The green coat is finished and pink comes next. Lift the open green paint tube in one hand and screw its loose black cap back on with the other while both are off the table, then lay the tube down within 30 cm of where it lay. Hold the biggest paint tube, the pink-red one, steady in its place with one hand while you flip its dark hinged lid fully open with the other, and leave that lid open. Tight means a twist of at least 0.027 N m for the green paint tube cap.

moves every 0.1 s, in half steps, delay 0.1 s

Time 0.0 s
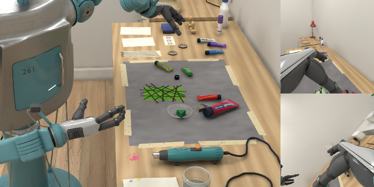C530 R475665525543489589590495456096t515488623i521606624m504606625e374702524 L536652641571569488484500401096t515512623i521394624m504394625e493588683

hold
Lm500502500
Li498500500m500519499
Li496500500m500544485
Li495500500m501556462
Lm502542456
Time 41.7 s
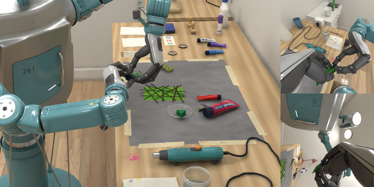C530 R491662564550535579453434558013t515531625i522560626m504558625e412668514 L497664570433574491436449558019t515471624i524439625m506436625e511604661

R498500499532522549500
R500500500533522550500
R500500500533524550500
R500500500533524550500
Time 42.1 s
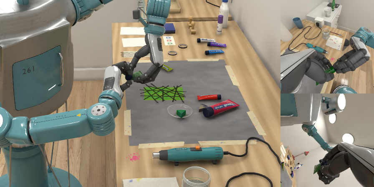C530 R491662564550535579491411545013t516531625i522560626m504558625e403675511 L497664570433574491436449558018t515471624i524439625m506436625e511604661

R498500499533522550500
R499500502533522550500
R499500502533522550500
R500500500531522546500
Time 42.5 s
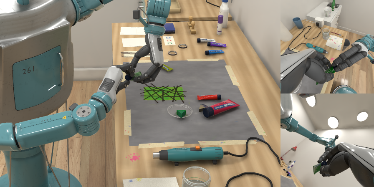C530 R491662564550535579532408521013t516531625i522560626m504557625e393678507 L497664570433574491436449558016t514470623i523440625m506437625e511604661

R500498500527518538500 Lt501493499m501502499
R500498500516512523500 Lt501497500i500503499m501500500
hold
hold
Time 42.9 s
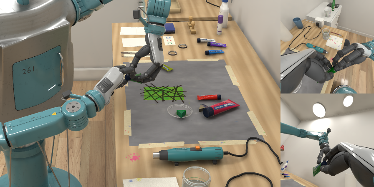C530 R491662564550535579550414506013t516531625i522560626m504557625e389677504 L497663570433574491436449558014t514468624i524441625m506438624e511604661

R503498499501500498500 Lt501497499i499504499m500501499
hold
Lm500501500
Rt501511497i499492497 Li500503499
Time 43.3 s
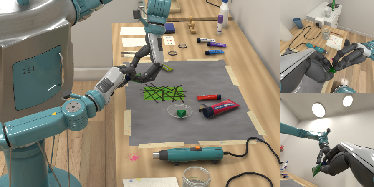C530 R491662564550535579550414506013t516530625i522560626m504557625e389677504 L497663570433574491436449558014t515469623i523441625m507439624e511604661

Rt501514496i499490497m500496499 Lt500499500i500501500
Lt500501500i500499500m500499500
Li500498500m500498500
Lt500502500i500498500m500497500
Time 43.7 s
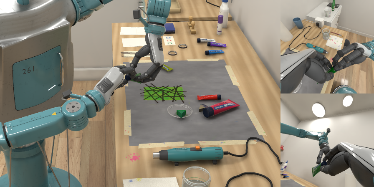C530 R491662564550535579550414506013t515531625i522559626m504557626e389677504 L497663570433574491436449558016t515470624i524440625m507438624e511604661

Lt500503500i500497500m500497500
Lt500506500i500492500m500494500
Lt501508500i500489500m500494500
Lt501506501i500492501m500495501
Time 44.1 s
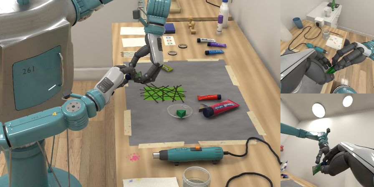C530 R491662564550534579550413506013t515531625i522559626m504557626e389677504 L497664570433574491436449558025t514474624i524435625m507433624e511604661

Lt501502501m500497501
hold
Lt500499500m500499500
R498500499497498498500
R497500501486492481500
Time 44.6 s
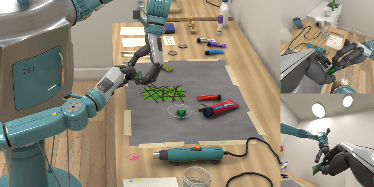C530 R491662564550535579549413507013t515531625i522559626m504557626e389677504 L497664570433574491436449558034t515477624i524428626m507429625e511604661

R499500502476484464500
R502502501470480455500 L499502502
R500500500470478452500 L497506501
R500500500470478452500 L494508501
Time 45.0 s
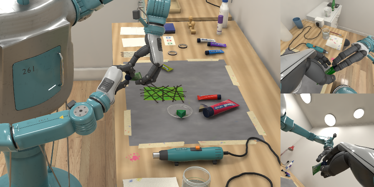C530 R491662564550534579519406529013t515531625i522559626m504557626e395678508 L496664570433574491436449558034t515477624i524429626m507429625e511604661

R500500500470480455500 L494508501
R499500502481488472500
hold
hold
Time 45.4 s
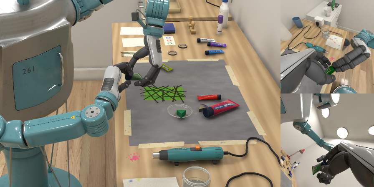C530 R491662564551534579495409542013t515531625i522559626m504557626e401676510 L496665570433574491436449558034t515477624i524429626m507429625e511604661

R500500500
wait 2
L502498501t500495500i500507499m500505500
L502496501
L502496501t500495500i500506500m500505500
Lt500496500i500504500m500505500
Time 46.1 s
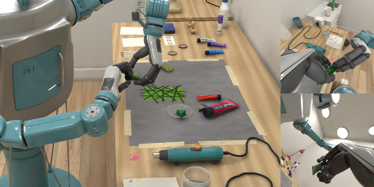C530 R491662564550534579496409542013t515531625i522559626m504557626e401676510 L496665570433574491436449558026t515474624i524433625m507432625e511604662

Lt500496500i500504500m500505500
Lt500501500i500505500m499500500
Li500505500m500499500
Lt500495499i500501500m500503499
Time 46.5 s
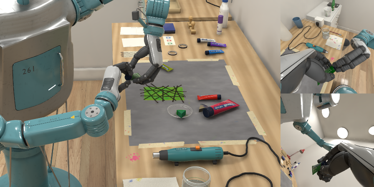C530 R491662564550534579496409542013t515531625i522559626m504557626e401676510 L496664570433574491436449558022t515473625i524438626m506435626e511604662

Lt500489498i499502499m500505499
Lt501485496i499504498m500507498
hold
R500500500 Li499506498m499508497
